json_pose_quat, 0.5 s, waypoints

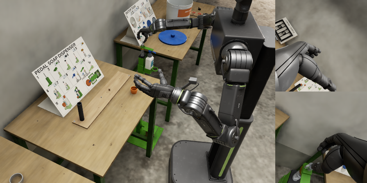R 514 -454 1010, 21 -9 -97, 79 -57 22, 34, tips 13 16 105, 20 62 106, 6 63 105, -8 34 55, -18 33 50. L 429 366 1350, 55 -82 16, -83 -56 -6, 81, tips 13 10 103, 18 -89 104, 3 -90 105, -11 -90 102, -24 -88 86. Base. Camera 409 1116 1934, 6 -74 -67, -99 -10 3
{"right": {"position": [0.514, -0.454, 1.010], "rotation": [0.088, 0.883, 0.456, 0.071], "gripper": 0.034, "thumb": [0.013, 0.016, 0.105], "index": [0.020, 0.062, 0.106], "middle": [0.006, 0.063, 0.105], "ring": [-0.008, 0.034, 0.055], "little": [-0.018, 0.033, 0.050]}, "left": {"position": [0.429, 0.366, 1.350], "rotation": [0.340, 0.561, -0.323, 0.682], "gripper": 0.081, "thumb": [0.013, 0.010, 0.103], "index": [0.018, -0.089, 0.104], "middle": [0.003, -0.090, 0.105], "ring": [-0.011, -0.090, 0.102], "little": [-0.024, -0.088, 0.086]}, "base": [0.000, 0.000, 0.000]}

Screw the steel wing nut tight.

{"right": {"position": [0.519, -0.454, 1.011], "rotation": [0.133, 0.914, 0.370, 0.102], "thumb": [0.013, 0.015, 0.105], "index": [0.020, 0.063, 0.106]}, "left": {"rotation": [0.340, 0.562, -0.323, 0.682]}}
